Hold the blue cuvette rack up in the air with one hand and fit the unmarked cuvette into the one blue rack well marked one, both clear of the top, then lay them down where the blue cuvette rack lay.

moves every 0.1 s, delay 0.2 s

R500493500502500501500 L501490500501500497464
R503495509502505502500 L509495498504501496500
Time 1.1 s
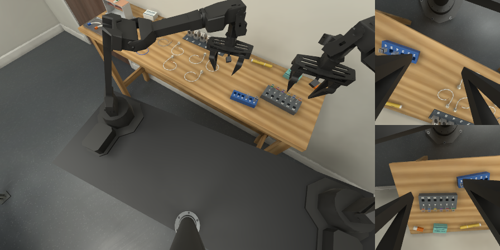C563 R592604333501600498409502542066 L534614370498600500410498543066

R507498523500513505500 L521502495509501494500
R512506538500520507500 L535512490513502492500
R517514550500524508500 L546520485515503491500
R518527549500525508500 L552523484516504490500
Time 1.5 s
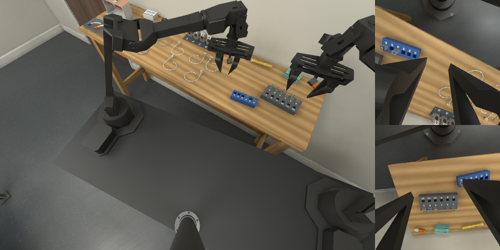C563 R593605336499600497412501548066 L537616370499600504410498543030

R515540541499525508500 L553525487516504490500
R512550532499524508500 L553526490516503490500
R509557523498524508500 L552527493516503490500
R507560516498524508500 L550529496516503490500
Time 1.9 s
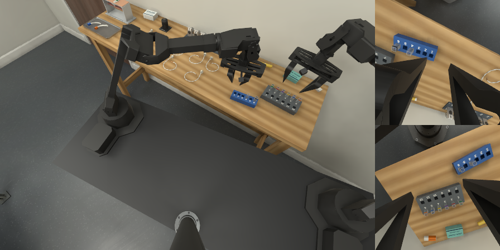C563 R598616350490599496429496570066 L552627366507598521411497546030

R505561512498525508500 L547531499516503490500
R504555508499525508500 L538524502516503490500
R503545505499525508500 L526511504516503489500
R502530503499520507500 L516497503513503490500
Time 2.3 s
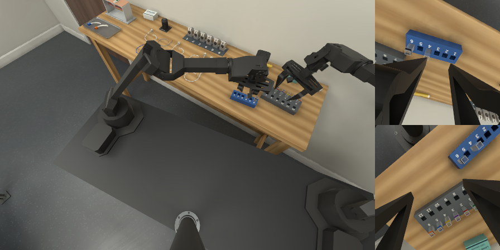C563 R600638355480598497454494588066 L567642365516591538412495547030

L509492501509503493500
hold
hold
R501497501501502501500 L503487499
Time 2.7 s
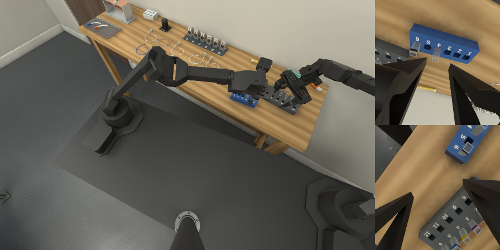C563 R601647355475597499469493595066 L571645366522586547413495549030

L507497507501500498500
L511508515
L514518522
R501495502 L514519527501500498500
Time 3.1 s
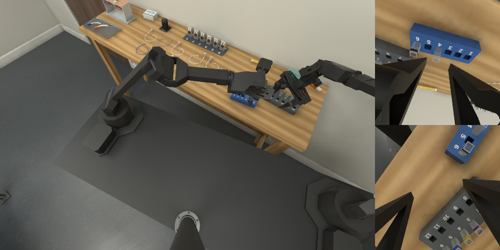C563 R601647355474597499469493595066 L572647366522585548413494550030

L512513524
L510505517
hold
L508490505501501496478
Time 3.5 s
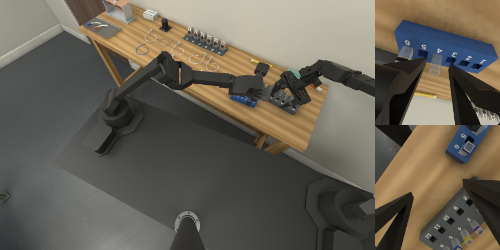C563 R601647355474597499470493595066 L574656372521585548413493549030

hold
hold
L505487504
L505487504501500497500
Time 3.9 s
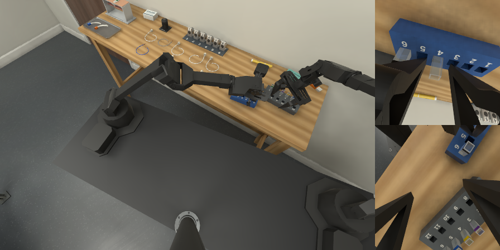C563 R601647355474597499470493595066 L575657373521585548414494550030

hold
hold
hold
hold
hold
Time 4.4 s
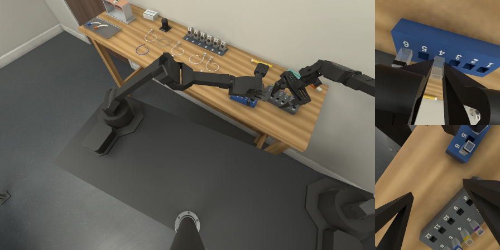C563 R601647355474597499470493595066 L575657373521585548414494550012

R501491502502507503494 L505479503501500496500
R501487502502514505500 L505471503
R502486502502518506500 L505465503500500495500
R502484503503520507500 L505459502
R502485503503520507500 L505453502500499494500
R501486503502520507500 L505445503
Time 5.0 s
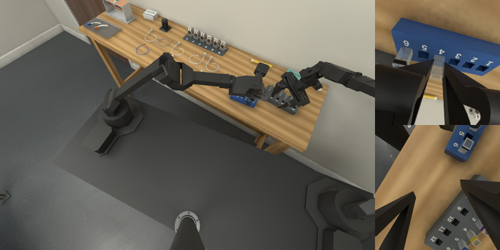C563 R600648354472596500480494598060 L574657373521585548414493550012

R501486503502520507500 L502440505497499493500
R499487504502519507500 L497437506494500493500
R489490509501519507500 L490433511492500492500
R477493515501519507500 L484430517491500490500
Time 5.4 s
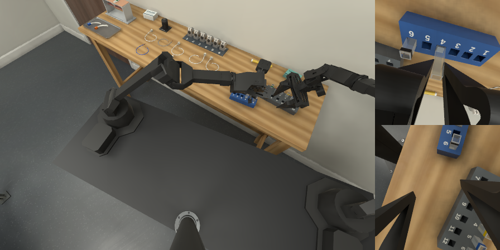C563 R600647354466594507505495600060 L574650373520586546414493550012

R465495520501518507500 L476434520490500491500
R454499523501517506500 L471440521490500491500
R450501526501517507500 L471448520490500491500
R453505525501517506500 L474456517491500491500
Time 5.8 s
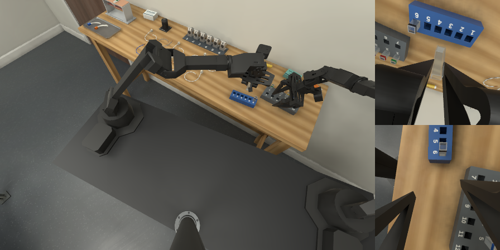C563 R597648357462592512524497597060 L569637376524589538414501551012

R465510518501515506500 L482466512493501493500
R477512510500512504500
R488507506
R494501504501504502500 L499479500500500495500
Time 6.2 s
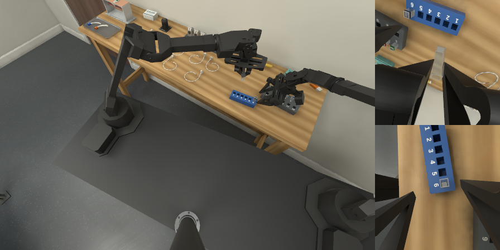C563 R582653363460590518544501590060 L561629381528592528414511550012

hold
R497496501
R496497502
R492500508
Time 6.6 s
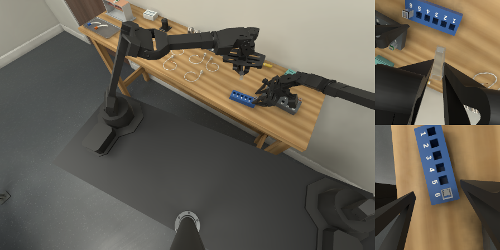C563 R581655364460589520548502588060 L560629382528592526414511550012

R487504515502500501500
R484509518
R484514516502499501500
R489515509
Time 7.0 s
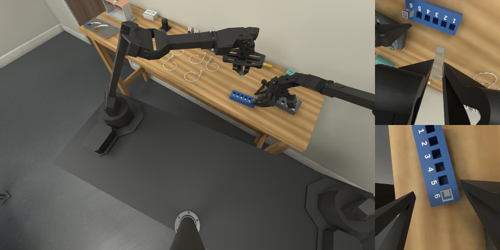C563 R580658366460590519548503587060 L560629381528592526414511550012

R493512504500499501500
R495505503
hold
hold
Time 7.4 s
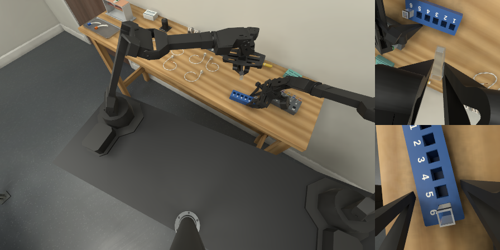C563 R578664367460590518548504588060 L560629382528592526414511550012

R496492504503500501460
R496492504503500501460
R496492504502500501460
R496492503502499501490
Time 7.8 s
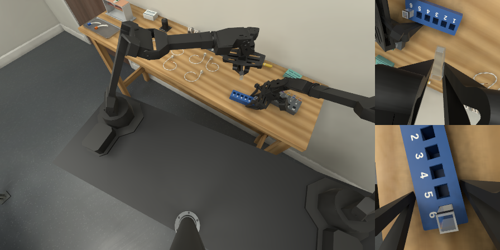C563 R578666367460590517548505587045 L560629381528592526414511550012

R496492502502499501490
R496492503502499501490
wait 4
R498476507504500501500 L500479501
R500461511505501502500 L500481501
R501447513506501502500 L499482501500499495500
R501434514 L499483501
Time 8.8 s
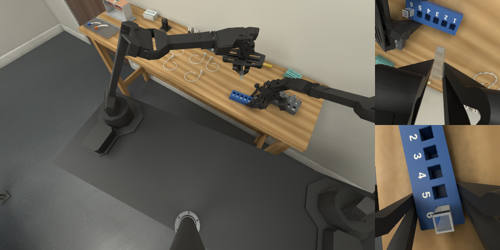C563 R578666367460590517548505588045 L560629381528592526414512550012

R502429514507501502500 L499482501
R502431511 L499482501500499495500
R502439510 L499482502
R502449509 L500481502500499495500
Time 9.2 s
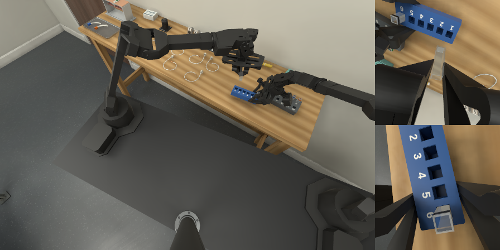C563 R578656368460590517548505587045 L560630381528592526414512550012

hold
hold
R501472508
R501473508506501502500
